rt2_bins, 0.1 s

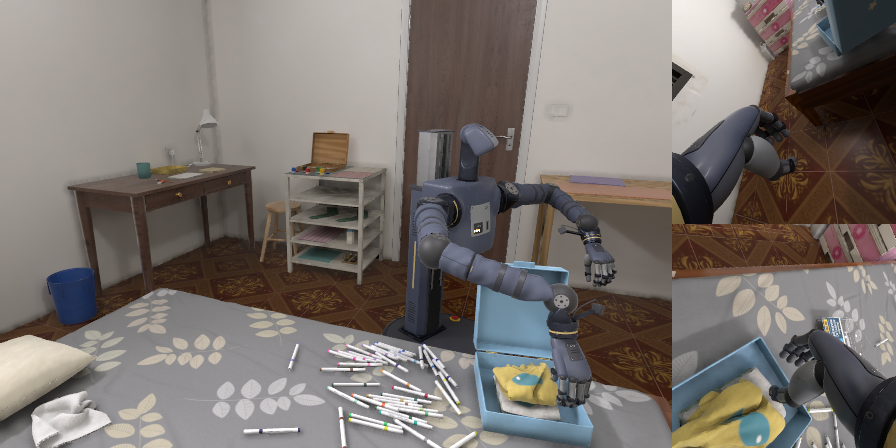R 614 -378 138, -28 14 -95, 85 -43 -31, 47, tips 15 16 124, 21 78 125, 4 78 125, -13 79 121, -27 81 110. L 431 271 177, 6 -6 -100, -77 64 -9, 34, tips 15 -23 124, 21 -71 125, 4 -72 125, -13 -72 122, -28 -74 109. Base. Camera 932 -1333 791, -75 60 -28, 62 78 0

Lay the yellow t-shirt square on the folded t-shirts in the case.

0 127 130 127 128 128 128 129 128 128 128 128 128 128 128 128 128 128 128 128 128 128 128 128 128 128 128 128 128 167 128 128 128 128 128 128 128 128 128 128 128 128 128 128 128 128 128 128
